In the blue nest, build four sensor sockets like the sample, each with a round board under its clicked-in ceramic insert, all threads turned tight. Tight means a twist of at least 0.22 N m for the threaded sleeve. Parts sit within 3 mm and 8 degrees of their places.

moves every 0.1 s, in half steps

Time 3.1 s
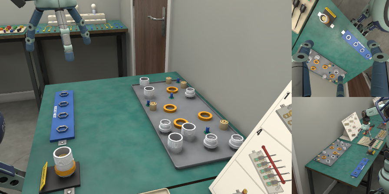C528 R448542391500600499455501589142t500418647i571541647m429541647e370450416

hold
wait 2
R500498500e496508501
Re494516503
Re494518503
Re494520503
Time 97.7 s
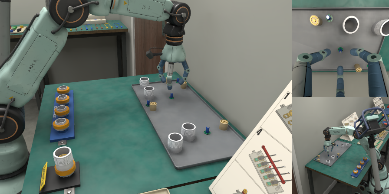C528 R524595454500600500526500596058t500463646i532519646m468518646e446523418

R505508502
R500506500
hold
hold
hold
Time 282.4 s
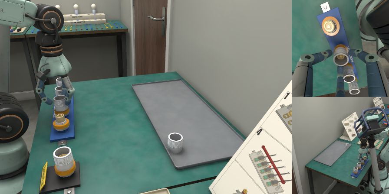C528 R430593418499600500412500547048t500468646i528516646m473516646e366514363

R500500500502408499500
R500500500500428500500
R500500500500458500500
hold
hold
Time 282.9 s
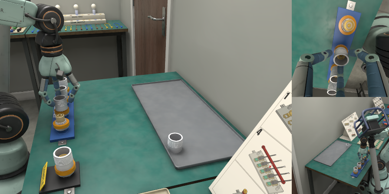C528 R430593418499600500400499505048t500468646i528516646m473516646e366514363

hold
Rt500503500i496498500m504498500
hold
Rt500503500i496498500m504498500
Rt500503501i496498500m504497500
Rt500503501i496498500m504497500
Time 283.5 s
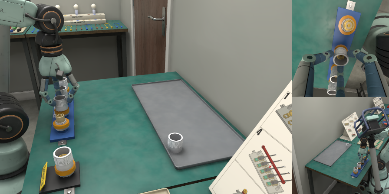C528 R430593418500600500400500505039t500472646i524514647m477513647e365514363

Rt500504500i496497500m504497500
Rt500505500i501500500m500501500
Rt500501499i499499499m502500499
Rt500505498i492496497m508496497
Rt500508496i485492494m514491494
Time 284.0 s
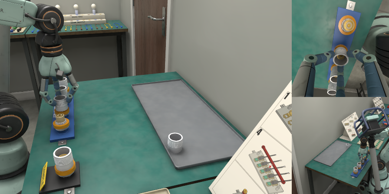C528 R430593418500600500400500505035t500475646i523513646m479513646e365514363

R500500500500504500500t500512495i483490492m516490492
R500500500500530500500i484491493
R500500500500560500500m515492493
R499502498500584500500i484492493
R499502498498602501500
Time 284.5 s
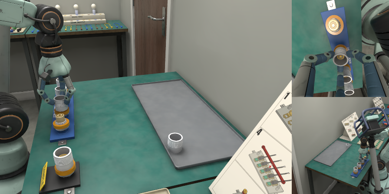C528 R430593418500600500415500553033t500475646i522512646m480512646e365514363

R499502498498608501500t500511496
R500504500500608500500
R497504499500610500500
R497502499498608501500
R498502501498610501500
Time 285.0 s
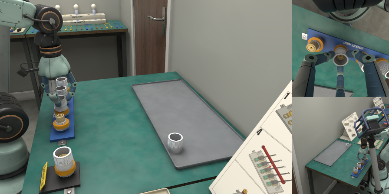C528 R429594418500600500503500600033t500475646i522513646m480512646e365515362

R498502501500610500500
R497502499500610500500
R498502501500610500500
R498502501499612503500
R498502501501610502500
